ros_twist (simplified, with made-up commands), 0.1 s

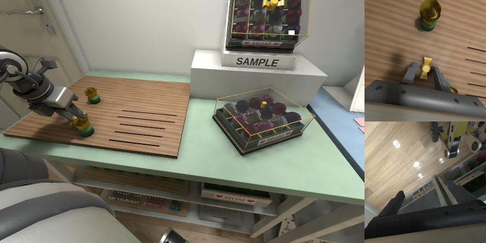R 221 -360 93, 0 0 -100, 0 100 0, 110. L 232 519 40, 32 13 -94, 38 -92 0, 40. Base. Head 32 42. Camera 110 44 343, 62 39 -68, 53 -85 0

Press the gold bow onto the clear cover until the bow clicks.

right_twist: {linear: {x: 0.000, y: 0.000, z: 0.000}, angular: {x: 0.00, y: 0.00, z: 0.00}}
right_gripper: {position: 0.110}
left_twist: {linear: {x: -0.003, y: -0.003, z: -0.005}, angular: {x: 0.00, y: 0.00, z: 0.00}}
left_gripper: {position: 0.040}
cmd_vel: {linear: {x: 0.000, y: 0.000}, angular: {z: 0.00}}
head: {pan: 0.00, tilt: 0.00}
